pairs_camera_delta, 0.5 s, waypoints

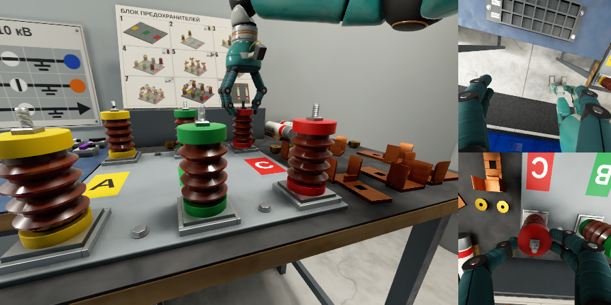R 36 -113 461, 0 95 30, -90 13 -41, 46, tips 0 -33 145, 12 30 147, -12 30 147. L -535 -164 11, 0 96 29, 89 -13 44, 126, tips 0 75 145, 12 -74 147, -12 -74 147. Base. Camera 145, 0 -96 -29

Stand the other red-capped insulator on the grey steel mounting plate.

R: position x=+26 y=-51 z=-18 rotation rx=+0.0 ry=-29.1 rz=-9.3 grip=+13 thumb thumb_x=+0 thumb_y=-5 thumb_z=+0 index index_x=+0 index_y=+7 index_z=+0 middle middle_x=+0 middle_y=+7 middle_z=+0 | L: position x=+0 y=+0 z=+0 | base forward=+0 left=+0 turn_left=+0.0
